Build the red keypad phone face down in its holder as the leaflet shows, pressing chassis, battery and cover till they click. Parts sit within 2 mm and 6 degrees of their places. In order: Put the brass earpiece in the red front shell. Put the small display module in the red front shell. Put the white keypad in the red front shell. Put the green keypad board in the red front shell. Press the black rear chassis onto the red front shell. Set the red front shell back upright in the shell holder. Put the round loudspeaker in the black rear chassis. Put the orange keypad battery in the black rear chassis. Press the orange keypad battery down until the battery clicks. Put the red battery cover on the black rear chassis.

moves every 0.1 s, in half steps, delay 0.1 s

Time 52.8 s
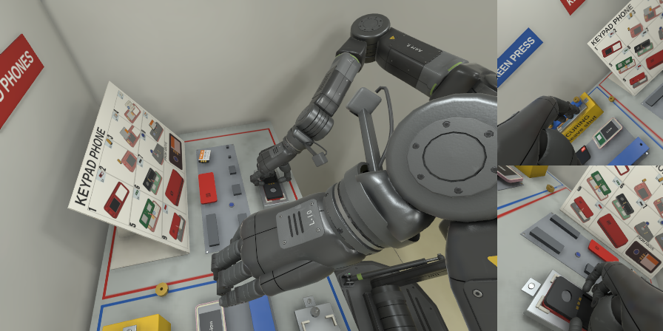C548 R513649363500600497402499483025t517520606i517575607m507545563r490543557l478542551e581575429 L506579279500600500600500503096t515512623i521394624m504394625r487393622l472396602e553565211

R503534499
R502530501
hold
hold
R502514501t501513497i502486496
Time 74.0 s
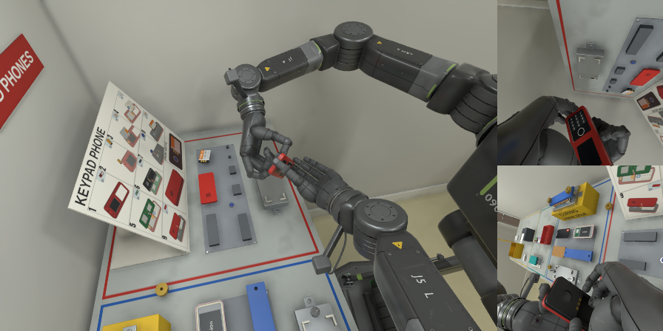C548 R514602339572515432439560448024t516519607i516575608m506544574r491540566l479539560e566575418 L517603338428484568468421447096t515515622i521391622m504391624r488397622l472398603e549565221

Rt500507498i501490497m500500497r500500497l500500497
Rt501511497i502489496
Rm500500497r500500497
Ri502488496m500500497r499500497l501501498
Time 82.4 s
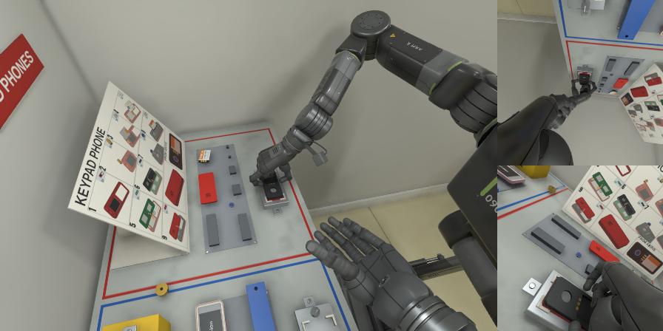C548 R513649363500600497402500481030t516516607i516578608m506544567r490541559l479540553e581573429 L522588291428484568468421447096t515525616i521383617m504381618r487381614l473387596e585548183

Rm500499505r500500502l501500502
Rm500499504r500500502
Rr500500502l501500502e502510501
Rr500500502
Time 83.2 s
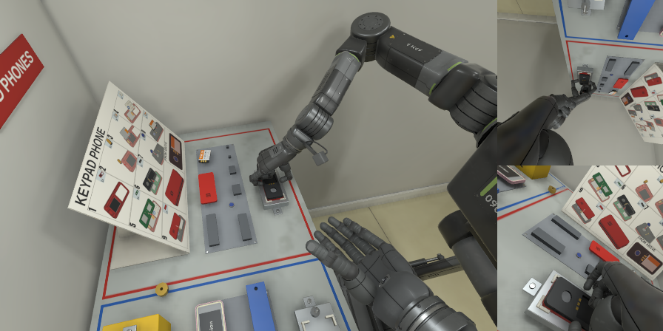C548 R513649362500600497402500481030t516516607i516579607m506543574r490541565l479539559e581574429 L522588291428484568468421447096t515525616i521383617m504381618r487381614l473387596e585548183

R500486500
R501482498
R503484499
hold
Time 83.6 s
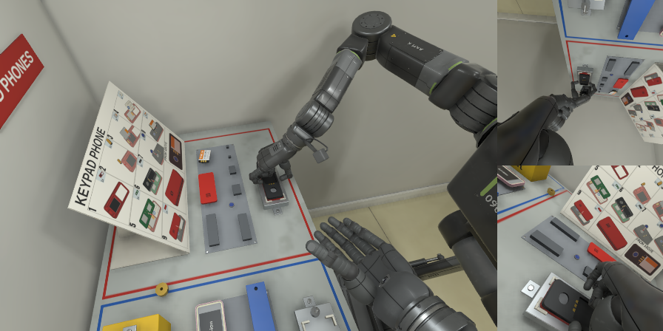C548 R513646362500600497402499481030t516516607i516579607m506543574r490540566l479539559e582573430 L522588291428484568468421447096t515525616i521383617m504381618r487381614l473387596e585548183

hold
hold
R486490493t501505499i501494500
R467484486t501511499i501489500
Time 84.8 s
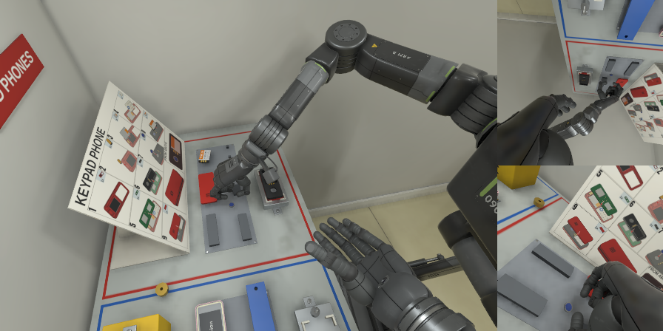C548 R484648350501600499402501481012t517527606i518565607m506543574r490540566l478539560e559572411 L522588291428484568468421447096t515525616i521383617m504381618r487381614l473387596e585548183

R500516500t502517493i503483492m500500497r500500497l501500497
R502504501500502500500t501500500i500501500m500501500r500500499l501500500
Rt500496502i499507503m500500501r500500501
Ri498511505
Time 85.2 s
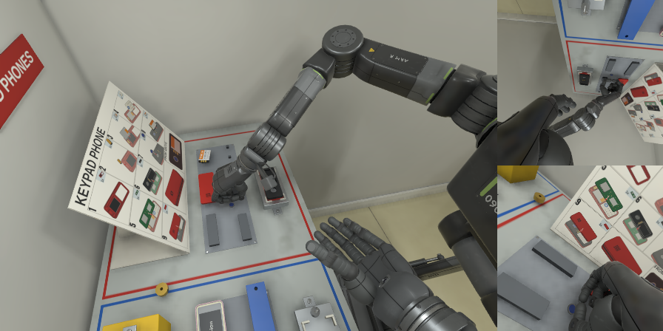C548 R483651350500600500402500482000t518536604i519557604m507544573r490540565l479539559e557574409 L522588291428484568468421447096t515525616i521383617m504381618r487381614l473387596e585548183

hold
R504508500
R504518500
R504522500
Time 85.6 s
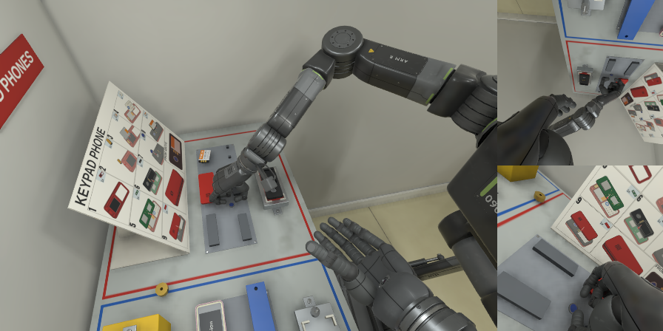C548 R484653350500600500402500482010t517529606i518565608m506543574r490540566l479539560e557575409 L522588291428484568468421447096t515525616i521383617m504381618r487381614l473387596e585548183

R502518501
R502510501500498500500
hold
hold
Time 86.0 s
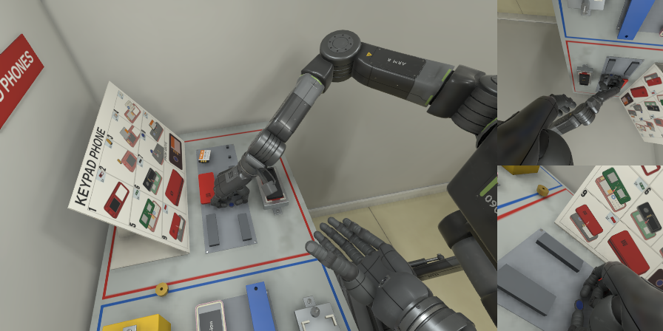C548 R484657350500600500402500481010t517529606i518565608m506543574r490540566l479539560e557577409 L522588291428484568468421447096t515525616i521383617m504381618r487381614l473387596e585548183

Rt500503500i500497500
Rt500505500i500495500
hold
Ri501495500
Ri501495500
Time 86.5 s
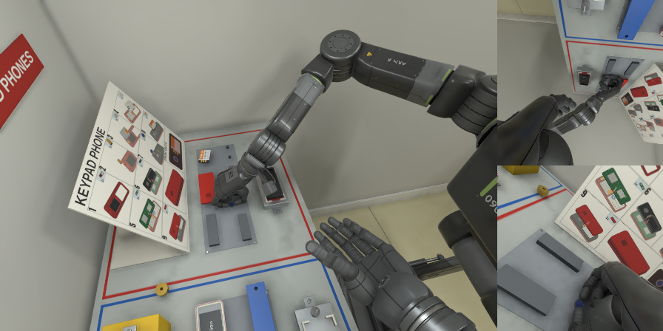C548 R484657350500600500402500481003t517534606i518561608m507543574r490540566l479539560e557577409 L522588291428484568468421447096t515525616i521383617m504381618r487381614l473387596e585548183

Rt500498500i500499500
Rt500500498i500498498m500500499r500500498l500500499
Rm500500497r500500497l500500497
Rt500502499i500497499
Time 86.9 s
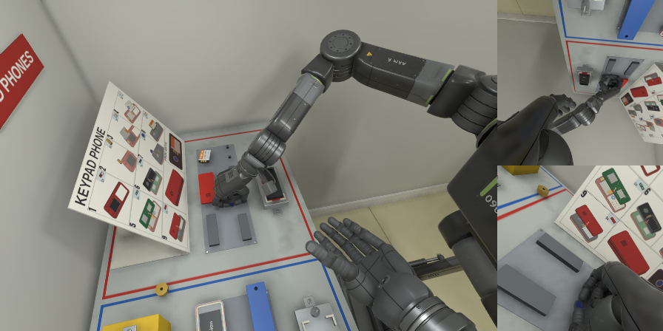C548 R484656350500600500402500481004t517532606i518559608m507543574r490540565l479539559e557577409 L522588291428484568468421447096t515525616i521383617m504381618r487381614l473387596e585548183

Rm500500497r500500497
Rm500500497l500501498
Rr500501498
hold
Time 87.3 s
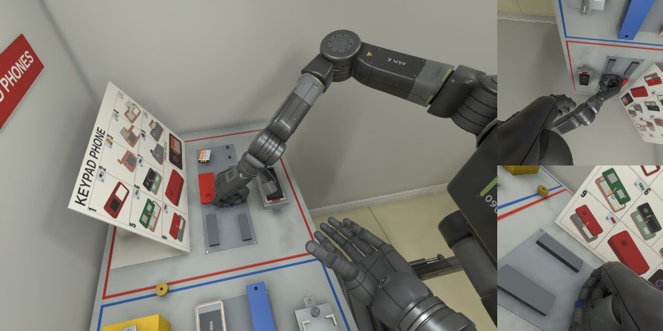C548 R484656350500600500402500481003t517533606i518559608m507543570r490540562l479540556e557577409 L522588291428484568468421447096t515525616i521383617m504381618r487381614l473387596e585548183

R503496499
R503482499
R504466500
R514448503
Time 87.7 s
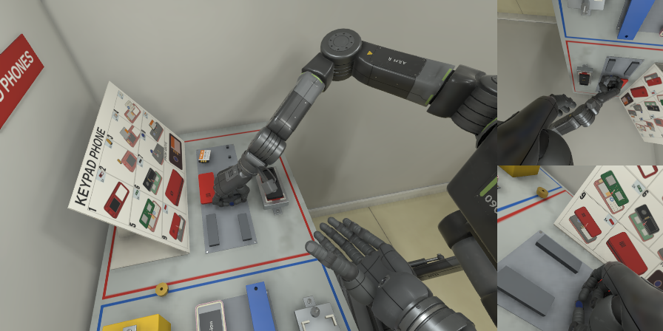C548 R484654350500600500402500481003t517533606i518559608m507543569r490541561l479540555e557576409 L522588291428484568468421447096t515525616i521383617m504381618r487381614l473387596e585548183

R529438508e524464523
R558450514e537470537
R583470517e551486550
R589488518500500500500e554500552
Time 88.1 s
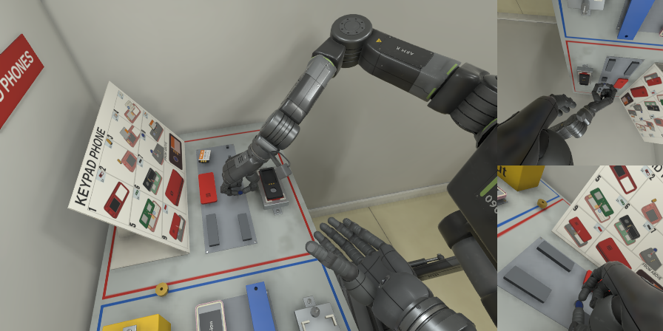C548 R493644352500600500402500481003t517533606i518559608m507543569r490541561l479540555e563570415 L522588291428483568468421447096t515525616i521383617m504381618r487381614l473387596e585548183

R582498519e548502542
R571506516e540508531
R555510510
R537512507
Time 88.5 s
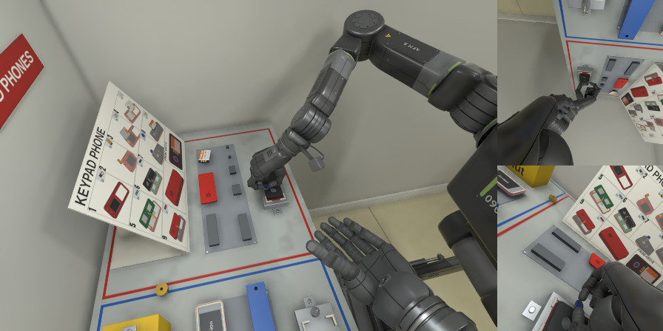C548 R510644356499600500402499481003t517533606i518559608m507543569r490541561l479540555e573571424 L522588291428484568468421447096t515525616i521383617m504381618r487381614l473387596e585548183

R522516505
R511510501
hold
hold
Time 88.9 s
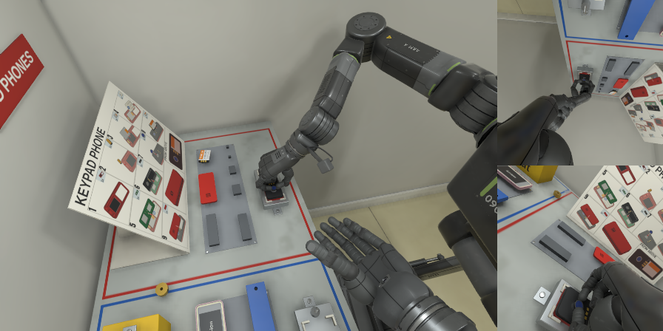C548 R514646357500600500402500481003t517533606i518559608m507543569r490541561l479540555e576573426 L522588291428484568468421447096t515525616i521383617m504381618r487381614l473387596e585548183

R500502500
R498506499
R500506500
R501506498
hold
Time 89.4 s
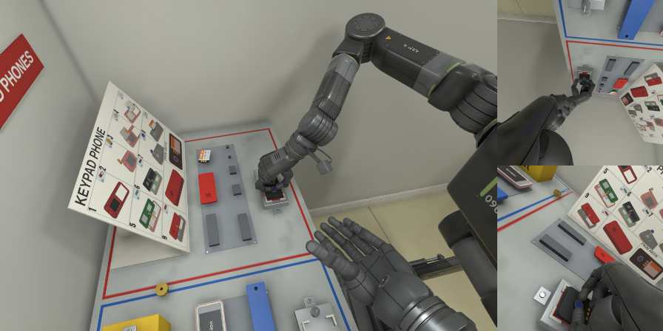C548 R514648357500600500402500481003t517533606i518559608m507543569r490541561l479540555e576573426 L522588291428484568468421447096t515525616i521383617m504381618r487381614l473387596e585548183

hold
hold
R502498501t500501499i500498499
Rt500499500i500499500
Ri500501500
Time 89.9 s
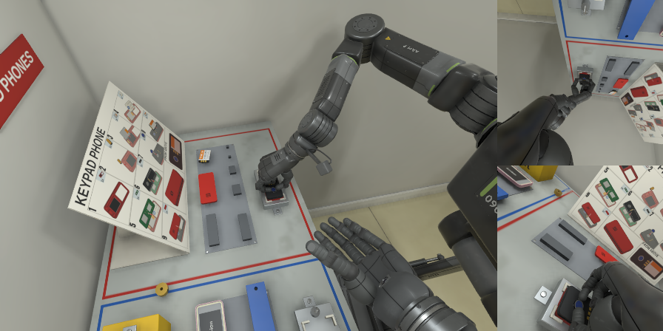C548 R514648357500600500402500481003t517533606i518559608m507543569r490541561l479540555e576574426 L522588291428484568468421447096t515525616i521383617m504381618r487381614l473387596e585548183

Rt500498500i500502500
Rt500497500i500503500
Rt500499500
hold
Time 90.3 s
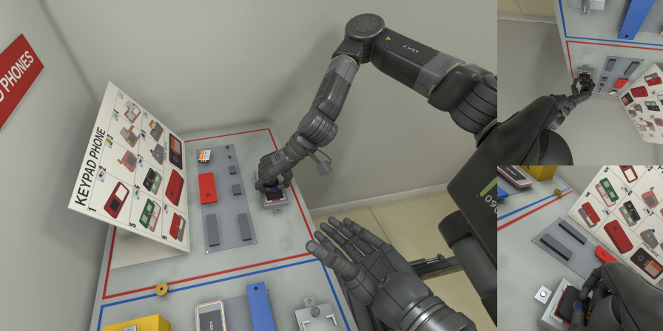C548 R514648357500600500402500481007t517530606i518561608m507543569r490541561l479540555e576574426 L522588291428484568468421447096t515525616i521383617m504381618r487381614l473387596e585548183

hold
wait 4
R494484504500502500500t500495500i499507500m500500501r500500501l500500501
R486470511500504500500t499490501i498512499m500500503r500500502l500500502
R461472528500506500500t499490500m500500504r500499503l500499503
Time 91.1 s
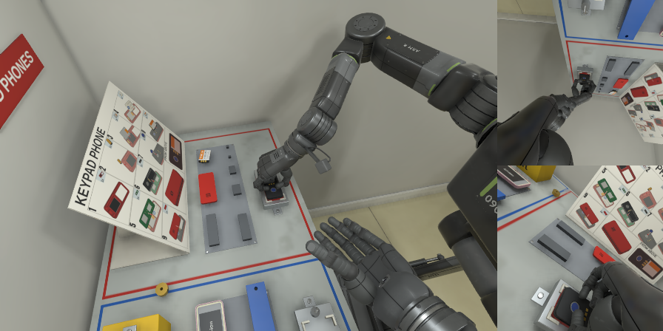C548 R513646357500600500402500482010t517528606i518565608m507543569r490541562l478540556e576573426 L522588291428484568468421447096t515525616i521383617m504381618r487381614l473387596e585548183

R436480546500508500500m500500504r500500502
R421488559500508500500r500500502l501499502
R415496562500508500500r500500502e483488489
R412498563500508500500
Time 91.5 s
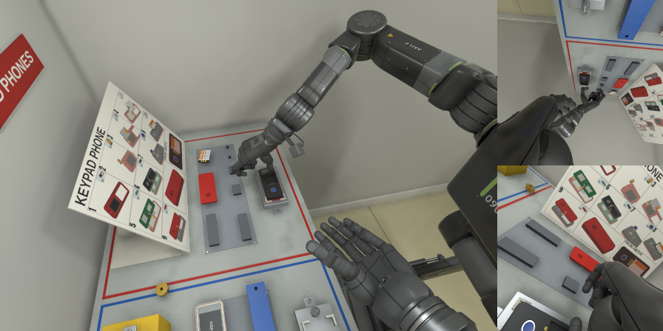C548 R498643368500600500401500488023t517520606i516573607m507543574r490540565l479539559e576572426 L522588291428484568468421447096t515525616i521383617m504381618r487381614l473387596e585548183

R412496563501508503500
R415498562501508503500
R414498564502508501500
R417500561502508501500
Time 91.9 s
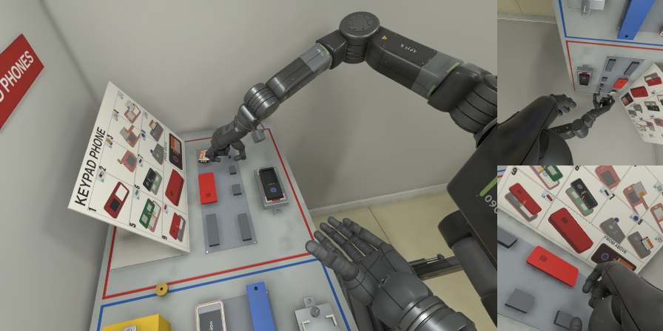C548 R478643382500600500400500493023t517520606i516573607m507543574r490540566l479539559e570571421 L522588291428484568468421447096t515525616i521383617m504381618r487381614l473387596e585548183

R423504555499510502500
R436512546499510502500
R453522535502508501500
R474526520502508501500
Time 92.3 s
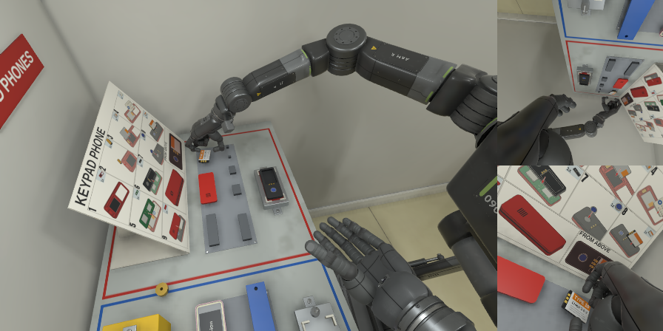C548 R462645394501600499400501500023t517520606i516573607m507543574r490540566l479539559e561575414 L522588291428484568468421447096t515525616i521383617m504381618r487381614l473387596e585548183

R489524508501508503500
R499512502
R503502499
hold
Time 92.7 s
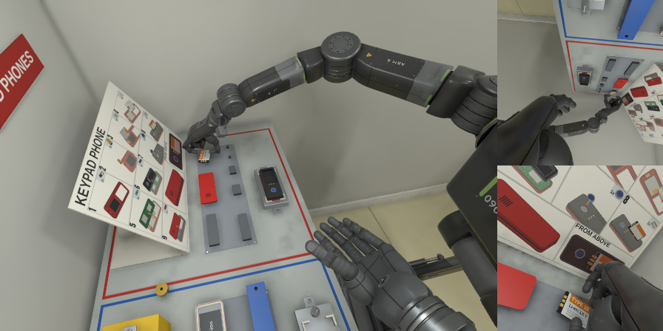C548 R460650396500600500400500504023t517520606i516573607m507543574r490540566l479539559e558579411 L522588291428484568468421447096t515525616i521383617m504381618r487381614l473387596e585548183

hold
R503506499
R503514499501500498500
R503516499
R503512499
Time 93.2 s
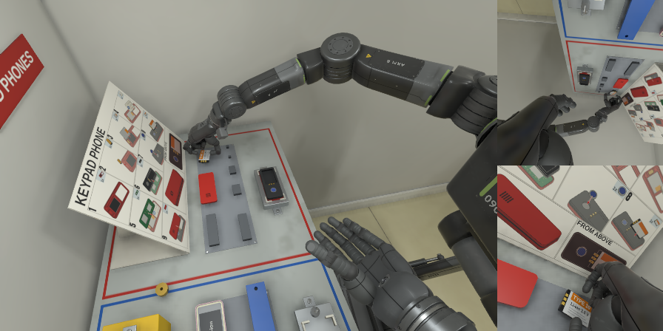C548 R460651396500600500400500504023t517520606i516573607m507543574r490540566l479539559e558580410 L522588291428484568468421447096t515525616i521383617m504381618r487381614l473387596e585548183

R503506499
hold
hold
Rt500503500i500498500
Rt501505500i501495500
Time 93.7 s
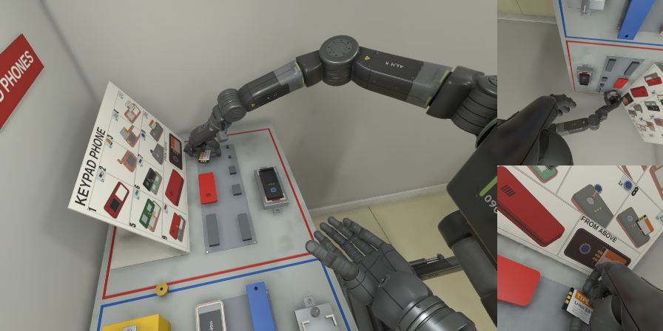C548 R460654396500600500400500504023t517520606i516573607m507543574r490540566l479539559e558581410 L522588291428484568468421447096t515525616i521383617m504381618r487381614l473387596e585548183

hold
Rt500504500i500495500
Rt500502500i500495500
Rt499499500i500499500
Rt500501498i501497498m500500498r500500498l500500499
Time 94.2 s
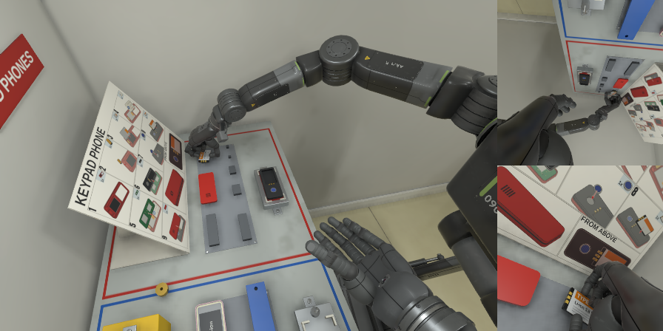C548 R460653396500600500400500504017t517524607i517569608m507543574r490540566l479539559e558580410 L522588291428484568468421447096t515525616i521383617m504381618r487381614l473387596e585548183

Rt500504498i501496498m500500497r500500497l500500497
Rm500500497
Rt501506498i501494498m500500497r500500497
Rm500500497r500500497l501501498
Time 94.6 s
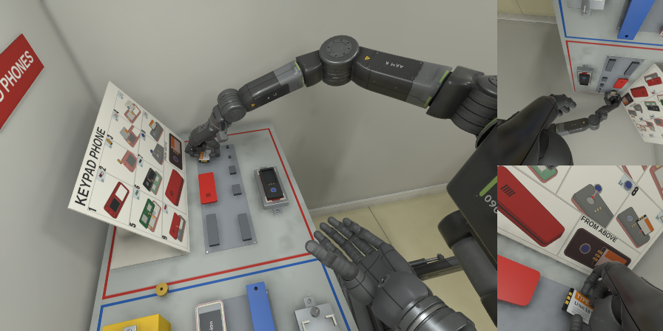C548 R460654396500600500400500504017t517524606i517568607m507543571r490540563l479539557e558581410 L522588291428484568468421447096t515525616i521383617m504381618r487381614l473387596e585548183

Rt500505498m500500497l501501498
Rm500500497r500500497l501501498
R503496499m500500497l500500498
R503482499m500500497r499500497l500500498
